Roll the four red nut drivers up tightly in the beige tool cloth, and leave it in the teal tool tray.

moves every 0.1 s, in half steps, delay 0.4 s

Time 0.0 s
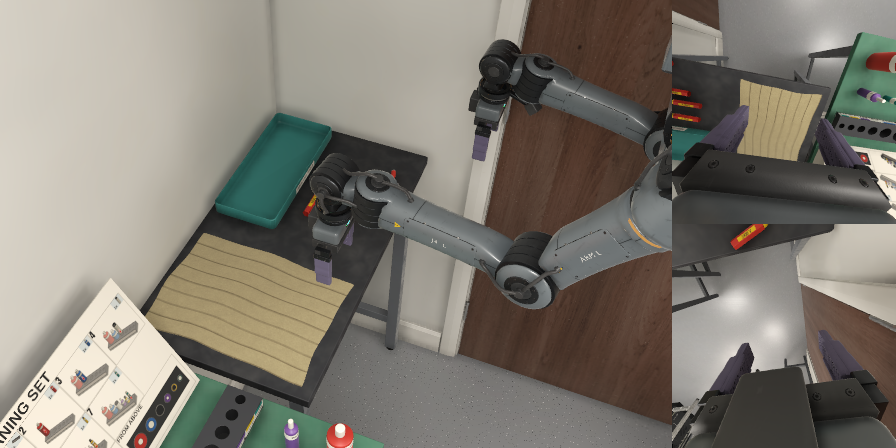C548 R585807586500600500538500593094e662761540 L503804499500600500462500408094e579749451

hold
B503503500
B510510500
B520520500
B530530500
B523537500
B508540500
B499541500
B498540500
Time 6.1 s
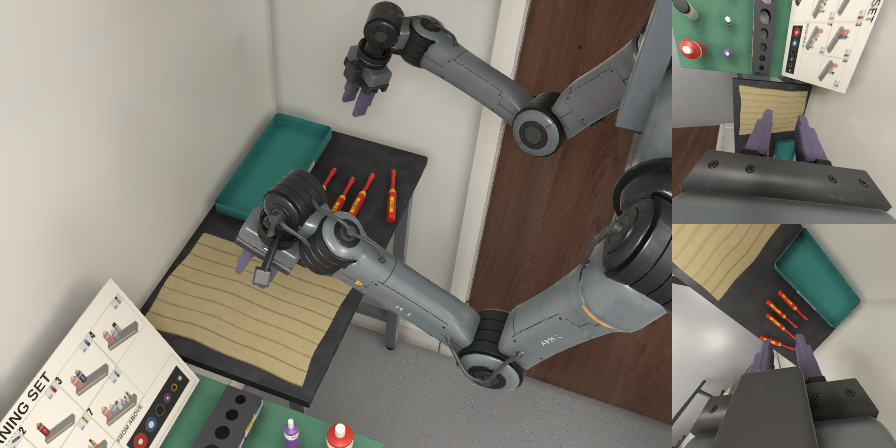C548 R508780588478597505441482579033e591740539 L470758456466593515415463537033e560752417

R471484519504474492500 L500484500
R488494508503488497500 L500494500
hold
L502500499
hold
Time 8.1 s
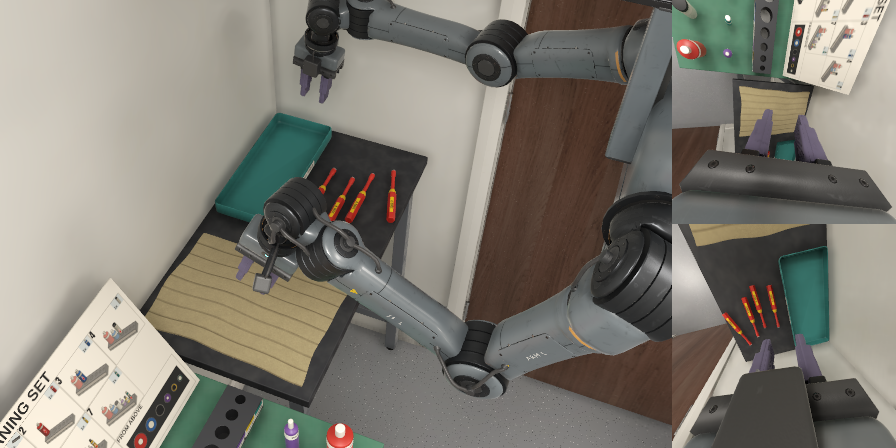C548 R491788599489599505409488540033e576728555 L470766456466593515415463537033e557767419

R500540500e500540500 L500540500e502540499
R500540500e500540500 L500540500e502540499
R500538500e500540500 L500538500e500540500
R500540500e500540500 L500538500e500540500
R500540500e500540500 L500538500e500540500
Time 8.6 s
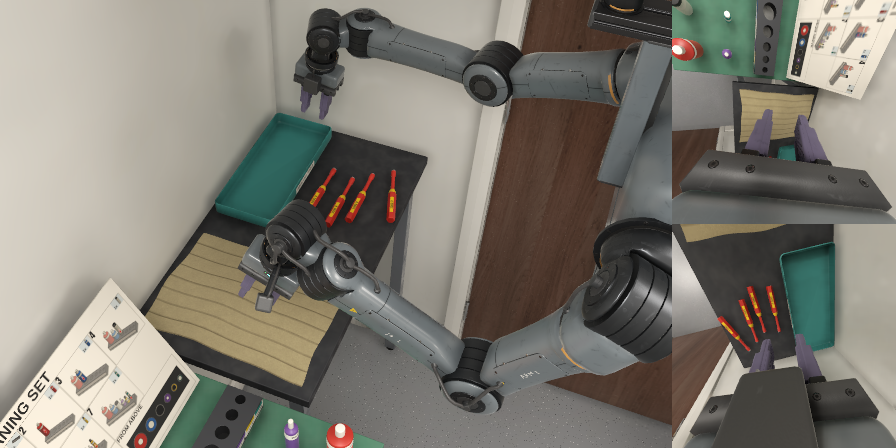C548 R491799599489599505409488540033e576740555 L470777456466593515415463537033e557778419

R500538500e500540500 L500538500e501540502
R500540500e500540500 L500542500e502542499
R500540500e500540500 L500542500e502540499
R500540500e500540500 L500540500e500540500
R500538500e500540500 L500536500e498540501
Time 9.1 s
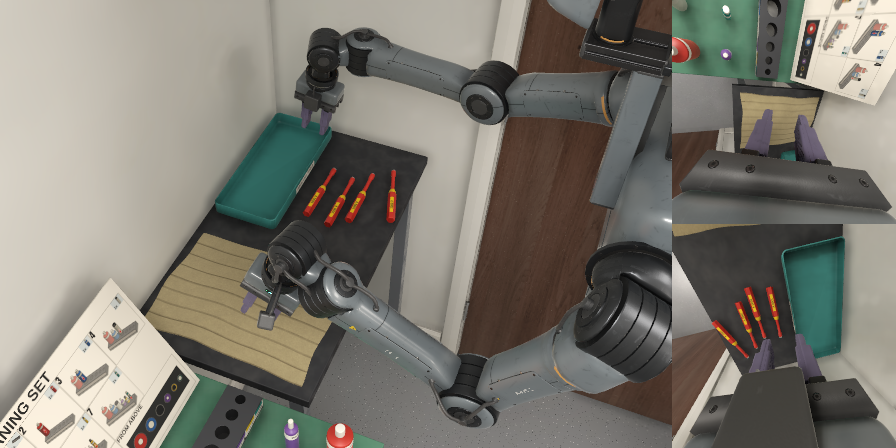C548 R491810599489599505409488540033e576751555 L470788456466593515415463537033e557790419

R500540500e500540500 L500540500e500542500
R500538500e500540500 L500540500e500540500
R500540500e500540500 L500542500e502540499
R500540500e500540500 L500538500e500540500
R500540500e500540500 L500538500e500540500
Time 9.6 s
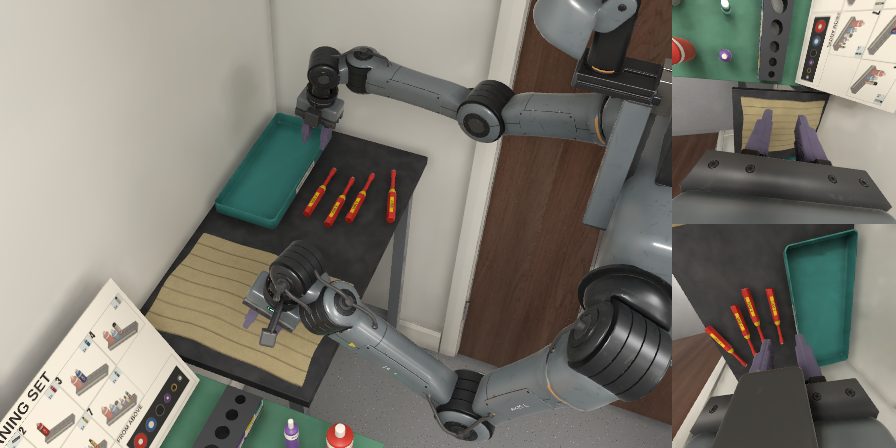C548 R491821599489599505409488540033e576762555 L470799456466593515415463537033e557801419

R500540500e500540500 L500540500e500540500
R500540500e500540500 L500540500e500540500
R500538500e500540500 L500538500e501540502
R500540500e500540500 L500540500e500540500
R500540500e500540500 L500540500e502540499
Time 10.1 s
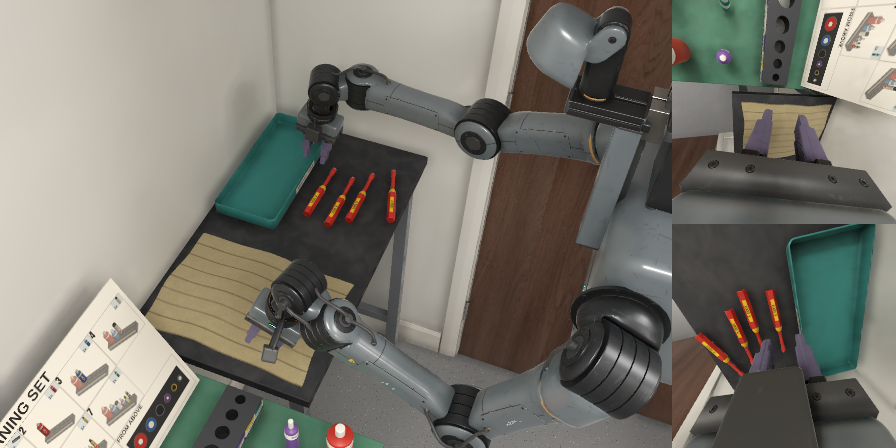C548 R491833599489599505409488540033e576773555 L470811456466593515415463537033e557812419

R500540500e500540500 L500540500e500540500
R500540500e500540500 L500540500e500542500
R500540500e500542500 L500540500e500542500
R500538500e500542500 L500538500e500540500
R500536500e499540498 L500536500e499538503
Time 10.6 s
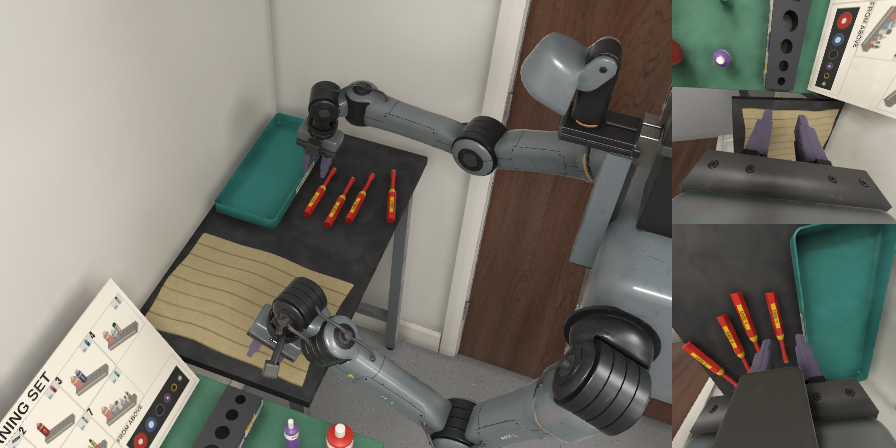C548 R491844599489599505409488540033e576784555 L470822456466593515415463537033e557823419

R500530500e499540498 L500530500e497536503
R500522500e500530500 L500522500e497528503
R500514500e500518500 L500514500e498518501
hold
hold
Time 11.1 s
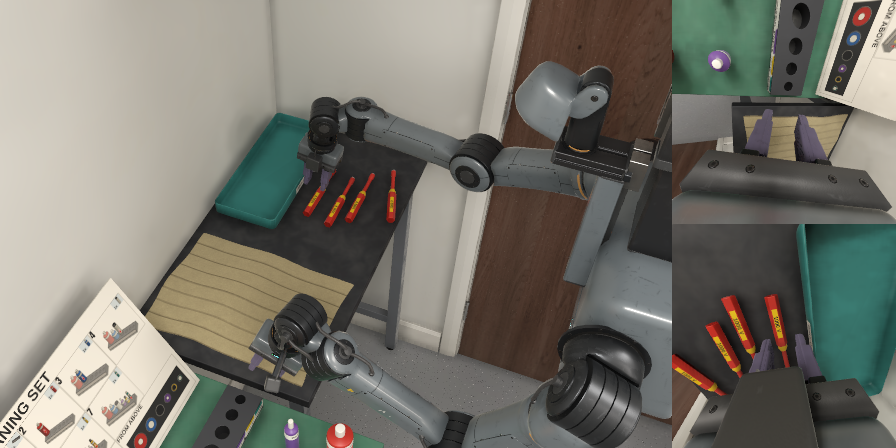C548 R491854599489599505409488540033e576796555 L470832456466593515415463537033e557834420

R502522499499500498500
R504542501
R505542502499500498500 L500502500
R505534502499500498500
R501518502
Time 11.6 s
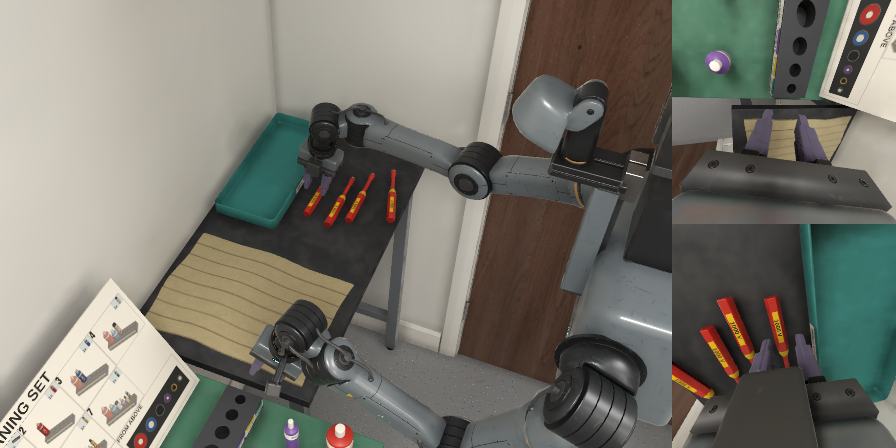C548 R491857599489599505409488540033e576798555 L470835456466593515415463537033e556836420

hold
R500504500
hold
R500504500500500500467
hold
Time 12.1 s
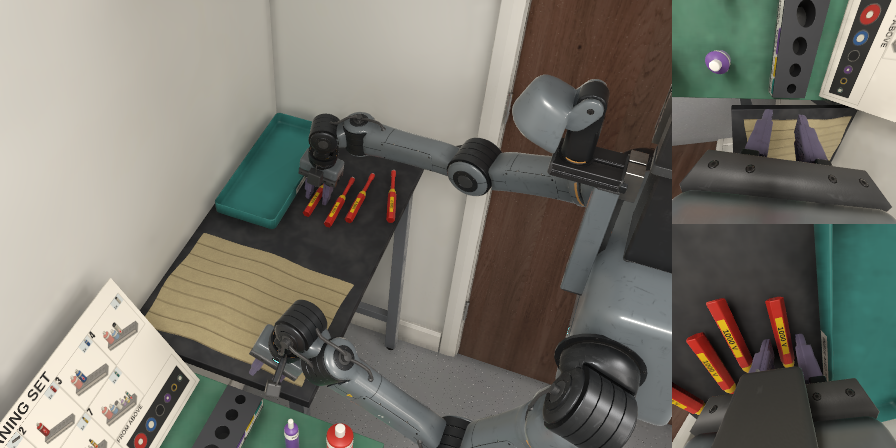C548 R492865600491599504409490540034e575796556 L470835456466593515415463537033e556836420

hold
hold
hold
hold
hold
hold
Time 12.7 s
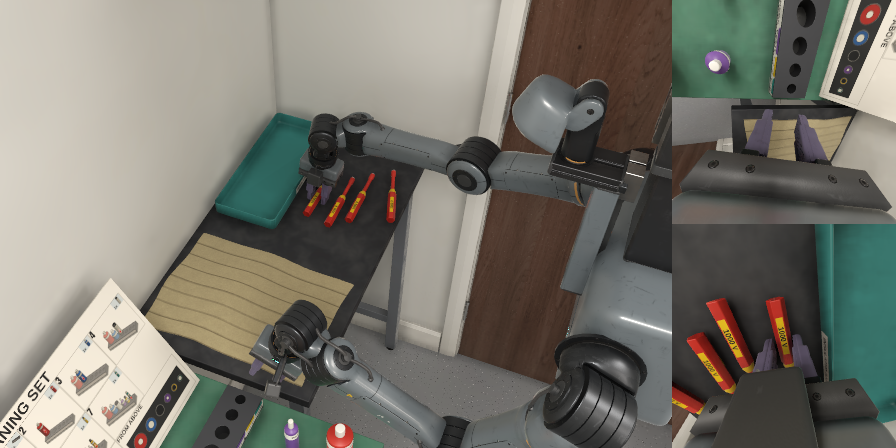C548 R492865600491600504409490540019e575795556 L470835456466593515415463537033e556836420

R496476499505500513500
R490448497509504525500
R488438479504528528500
R480438454495556529500
R474456431483578525500
R471474417473592520500
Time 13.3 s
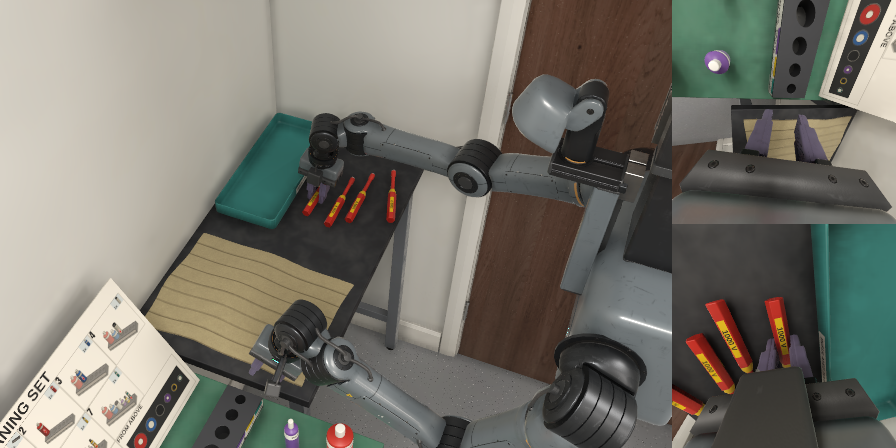C548 R491861600484598507410483540019e579805555 L470835456466593515415463537033e556836420

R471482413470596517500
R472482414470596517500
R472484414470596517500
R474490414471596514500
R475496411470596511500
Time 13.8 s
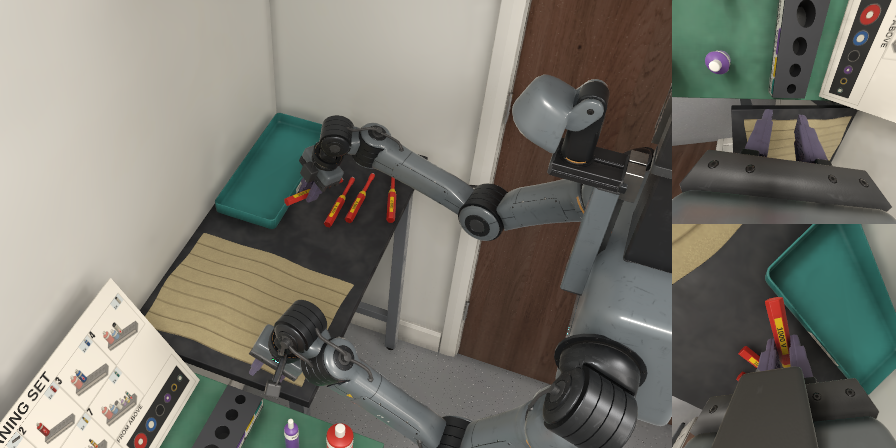C548 R485849583469594512460475588019e582819539 L470835456466593515415463537033e556836420

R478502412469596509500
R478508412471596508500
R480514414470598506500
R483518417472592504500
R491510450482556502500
